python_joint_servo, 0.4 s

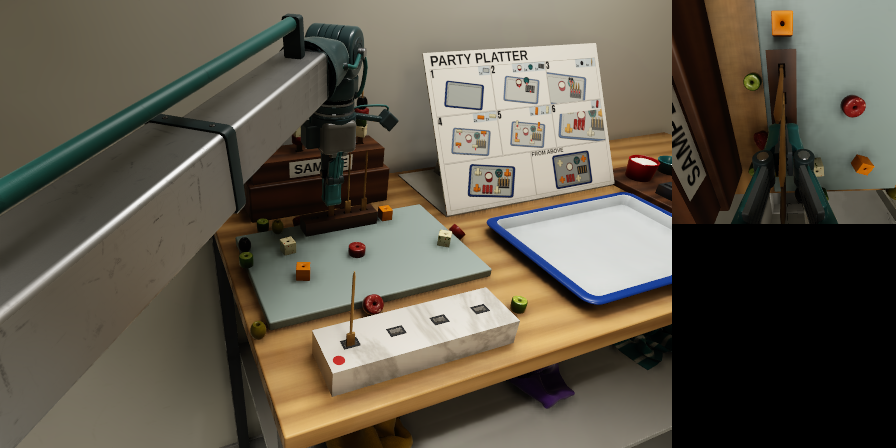R joints 43 96 240 212 0 -96 48, 715 -616 78, 0 0 -100, -100 2 0, 3. Torso joints 579. Base. Camera 70 -347 442, 79 -34 -52, -38 -92 3
arm.servo_j([0.746, 1.676, 0.240, 0.212, -0.004, -1.675, 0.842])
arm.gripper.move(0.003)
torso.move(0.579)
base.move(0.000, 0.000, 0.000)

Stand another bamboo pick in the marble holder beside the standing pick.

arm.servo_j([0.746, 1.711, 0.241, 0.213, -0.003, -1.709, 0.842])
arm.gripper.move(0.000)
